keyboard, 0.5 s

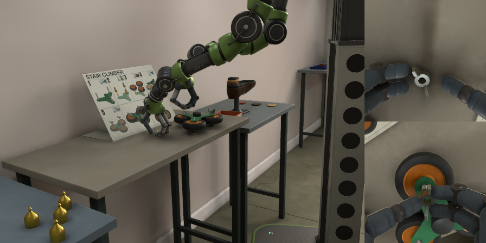R -1 320 1512, 1 100 0, 86 -1 51, 8, tips 0 -12 129, 12 14 132, -12 11 131. L -120 393 1385, 0 100 0, -77 0 63, 36, tips 0 27 130, 12 -26 131, -12 -26 131. Base. Camera 398, -1 24 97, 100 4 0

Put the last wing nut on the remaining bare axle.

R> a4 f5 j1 x8
